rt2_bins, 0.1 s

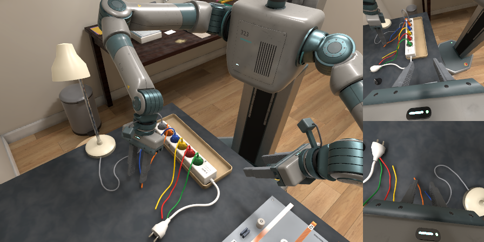R 687 -57 34, 33 5 -94, 15 -99 0, 40. L 483 243 151, -13 -66 -74, -98 20 0, 66. Camera 953 383 708, -55 -51 -66, -68 73 0

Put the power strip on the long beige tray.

0 123 129 144 128 128 127 175 128 128 128 128 128 128 124
